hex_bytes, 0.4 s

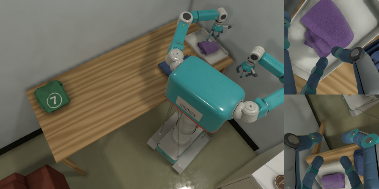R 682 1297 856, 0 100 0, -84 0 54, 42, tips 0 -28 124, 28 0 123, 0 28 123, -28 0 123. L 581 1391 1278, 4 100 -6, 51 -7 -85, 12, tips 0 9 123, 75 0 122, 0 -17 124, -75 0 123. Base. Camera 2351, 0 88 47, 100 0 0

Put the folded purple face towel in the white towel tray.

800800800800800800A9F8008008008008008008008008008008008008078158737C37FE7FEE7E800800800800800800800800800800800800800800800
